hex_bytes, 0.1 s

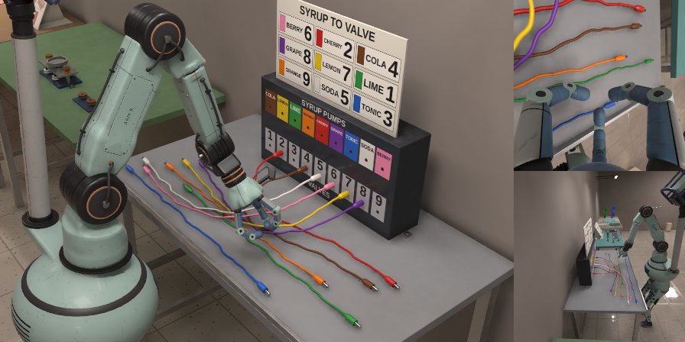R 25 1003 1346, 52 80 -29, -9 -29 -95, 30, tips 0 -23 133, 20 11 132, -20 12 133. Base. Camera 1101, 0 52 85, 100 0 0

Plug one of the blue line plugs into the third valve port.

7A688981E7E676B898C91800800800800800800800800800800800800
